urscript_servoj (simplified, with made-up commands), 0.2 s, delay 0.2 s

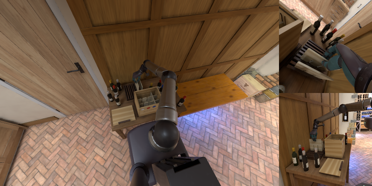R joints 28 92 56 38 -24 69 -100, 678 -15 178, 0 0 -100, -2 100 0, 2, tips 15 38 124, 24 55 125, 6 55 125, -9 40 60, -21 39 54. Torso joints 877. Base. Camera 12 134 990, 53 -14 -84, -26 -97 0
servoj([0.4829, 1.6098, 0.9789, 0.6691, -0.4161, 1.2102, -1.7449])
rq_move(251)
set_thumb([0.015, 0.038, 0.124])
set_index([0.024, 0.055, 0.125])
set_middle([0.006, 0.055, 0.125])
set_ring([-0.009, 0.040, 0.060])
set_little([-0.021, 0.039, 0.054])
set_torso([0.877])
set_base([0.000, 0.000, 0.0000])

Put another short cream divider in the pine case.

servoj([0.5124, 1.4234, 1.0462, 0.7378, -0.4147, 1.3699, -1.6804])
rq_move(255)
set_thumb([0.016, 0.050, 0.120])
set_index([0.022, 0.049, 0.123])
set_middle([0.005, 0.049, 0.122])
set_ring([-0.010, 0.041, 0.057])
set_little([-0.021, 0.040, 0.052])
set_base([0.000, 0.000, -0.0001])
